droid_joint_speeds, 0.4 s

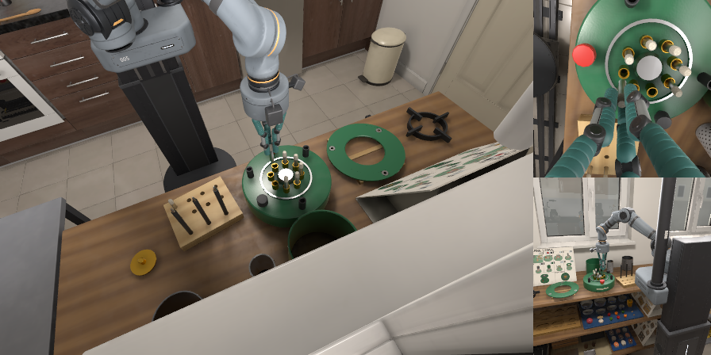R joints 4 -41 52 78 -16 59 58, 571 264 168, 0 -1 -100, 58 81 -1, 11. Torso joints 821. Base. Camera 1011 122 687, -56 15 -82, 38 92 -9

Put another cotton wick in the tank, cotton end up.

[-0.03, 0.01, 0.06, -0.04, 0.01, -0.02, 0.06, 0.94, 0.000, 0.000, 0.000, 0.000]
